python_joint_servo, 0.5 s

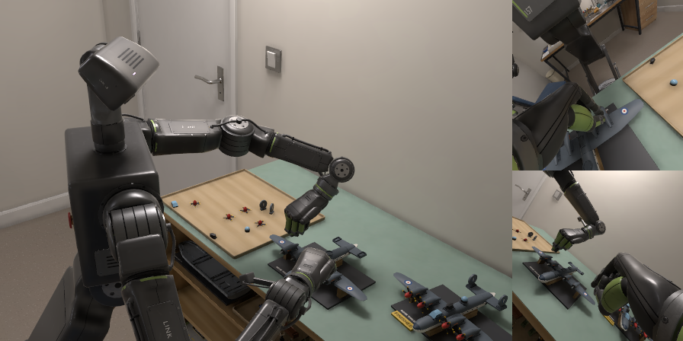R joints 3 51 -19 126 64 -25 -14, 440 -136 158, 45 47 -76, 55 53 65, 0, tips 21 44 80, 18 48 124, 6 44 74, -10 40 66, -22 38 59. L joints 85 7 -106 39 123 -109 -131, 489 119 105, -8 13 -99, 97 23 -5, 0, tips 15 -38 125, 17 -50 125, 6 -43 72, -10 -41 64, -22 -39 57. Torso joints 459. Base. Camera -28 -1123 969, 28 85 -45, 95 -31 1
right.servo_j([0.050, 0.891, -0.327, 2.192, 1.124, -0.435, -0.238])
right.gripper.move(0.000)
right.move_thumb(0.021, 0.044, 0.080)
right.move_index(0.018, 0.048, 0.124)
right.move_middle(0.006, 0.044, 0.074)
right.move_ring(-0.010, 0.040, 0.066)
right.move_little(-0.022, 0.038, 0.059)
left.servo_j([1.477, 0.118, -1.850, 0.685, 2.140, -1.902, -2.292])
left.gripper.move(0.000)
left.move_thumb(0.015, -0.038, 0.125)
left.move_index(0.017, -0.050, 0.125)
left.move_middle(0.006, -0.043, 0.072)
left.move_ring(-0.010, -0.041, 0.064)
left.move_little(-0.022, -0.039, 0.057)
torso.move(0.459)
base.move(0.000, 0.000, 0.000)

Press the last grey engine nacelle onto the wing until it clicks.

right.servo_j([0.048, 0.894, -0.331, 2.188, 1.130, -0.427, -0.245])
right.move_index(0.017, 0.047, 0.125)
right.move_middle(0.006, 0.044, 0.075)
left.servo_j([1.473, 0.454, -1.769, 1.057, 2.300, -1.438, -1.680])
left.move_thumb(0.015, -0.042, 0.124)
left.move_middle(0.007, -0.043, 0.073)
left.move_ring(-0.010, -0.041, 0.066)
left.move_little(-0.021, -0.039, 0.059)
torso.move(0.461)
